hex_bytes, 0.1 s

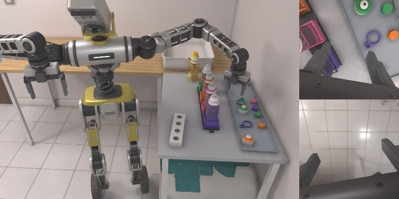R -395 538 803, 0 100 0, 99 0 16, 110. L 421 711 1066, 12 98 14, 75 1 -66, 63. Base. Camera 903, -1 58 81, 100 2 0

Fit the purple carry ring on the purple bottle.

80080080080080080000081C8CA8D47DB79C8B76C5800800800
